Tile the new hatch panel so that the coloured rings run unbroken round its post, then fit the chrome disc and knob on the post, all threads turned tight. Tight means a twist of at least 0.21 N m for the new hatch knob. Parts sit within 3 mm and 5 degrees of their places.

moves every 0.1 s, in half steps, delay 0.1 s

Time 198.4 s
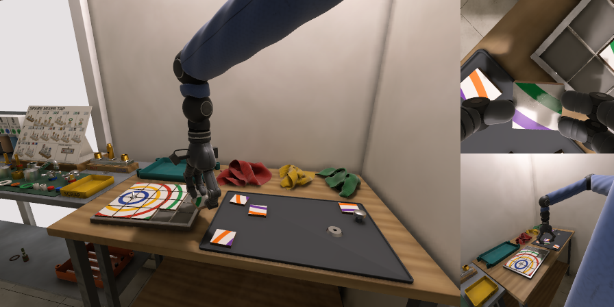C517 R473578390500600500458500591046t500465659i515534661m485534660e537458314

R395522507499564502500e471514576
R406528506501558502500e464494574
R424530504500546500500e470496561
R451526502500530500500e482512539
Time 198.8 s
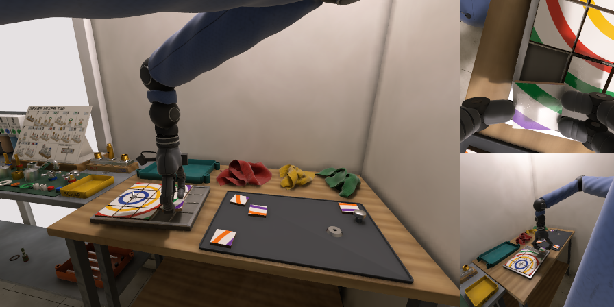C517 R452583391500600500501500600046t500465659i515534661m485534660e529458331

R471516500501518502500e494518516
hold
R496500499
hold
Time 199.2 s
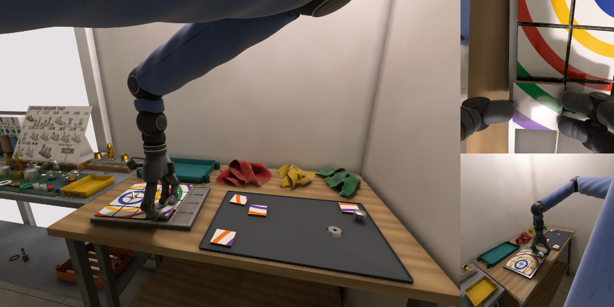C517 R447587391500600500513500599046t500465659i515534661m485534660e528460334

hold
R498502501
R498508501
R498510501500502500500
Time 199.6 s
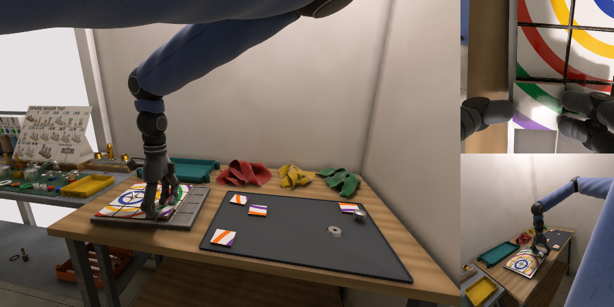C517 R447588392499600500513500599046t500465659i515534661m485534660e528461334

R498508501
R498506499
R498504499
hold
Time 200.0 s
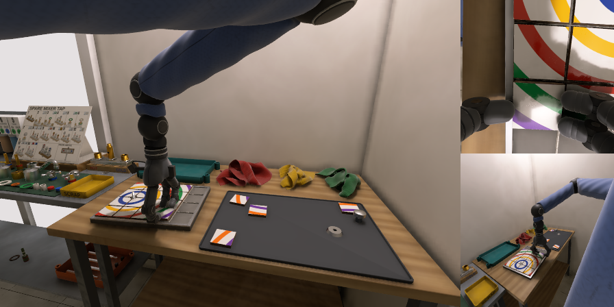C517 R447590392499600500514500599046t500465659i515534661m485534660e528463334

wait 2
Rt500503499i500498499m500498499
Rt500501500i500499500m500499500
R498496499t500499501i500502500m500502500
Rt500498503i500502501m500502501
hold
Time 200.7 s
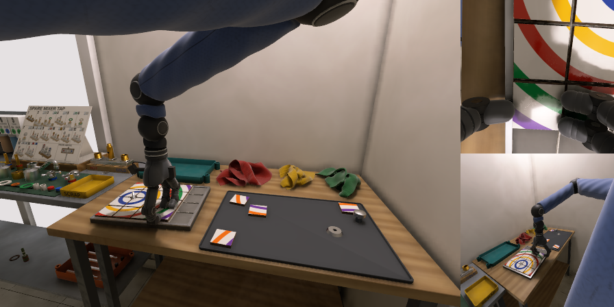C517 R447590392499600500514500599047t500465660i515534661m485534661e528463334

Rt500499501i500502502m500502502
hold
R498496499
R498494501
R498492501
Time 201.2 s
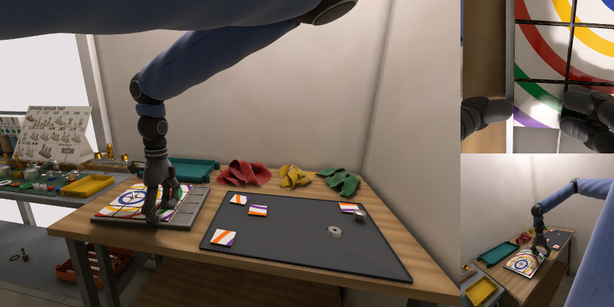C517 R447590392499600500514500599050t500463661i515536662m485536662e528463334

R498480501
R500460500t500499500
R513450502e507468475
R535452504e512468463
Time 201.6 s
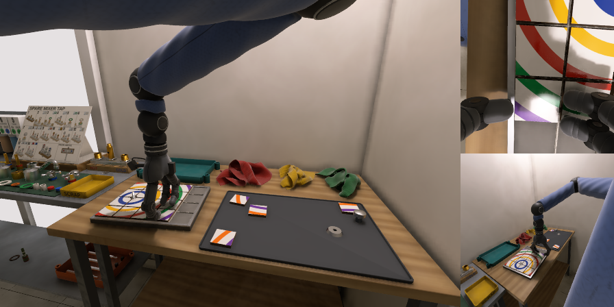C517 R447584392499600500513500599051t500463661i515536663m485536663e529458331

R561464509e520480450
R588476513500502500500e530492434
R610486517500504500500e534500427
R623492519499504498500e532506432
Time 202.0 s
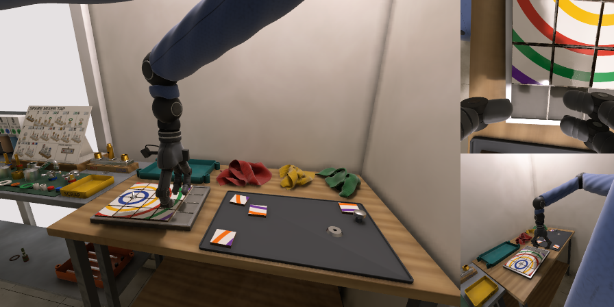C517 R463578394499600500514500599051t500462661i515536663m485536663e534455318

R627496520499504498500e526508440
R629498519e521506446
R627506520501502498500e518510455
R625518519501504498500e515522468
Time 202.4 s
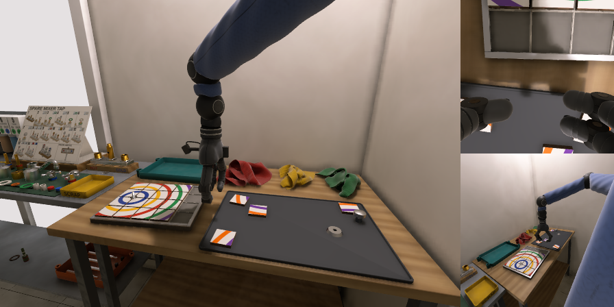C517 R491577398498600499517501599051t500462661i515536663m485536663e539456307

R614530518e513526479
R598542514e509526489
R572540510501502498500e506528498
R544530508
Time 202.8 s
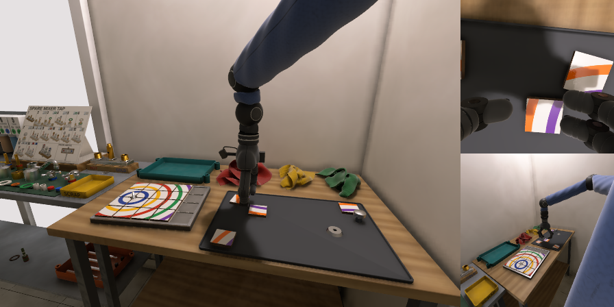C517 R515585402498600499519501598051t500462661i515536663m485536663e541461304

R520518504
hold
hold
hold
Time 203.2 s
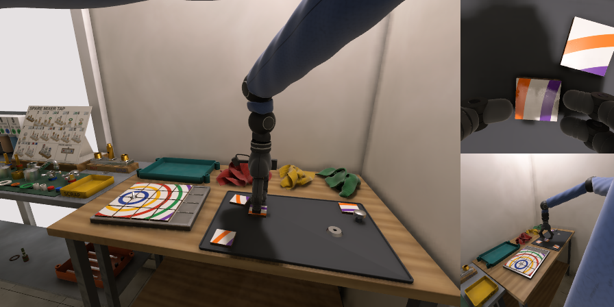C517 R520589403499600500519500598051t500462661i515536663m485536663e541463304

hold
R498508501
R498518501
R498518499
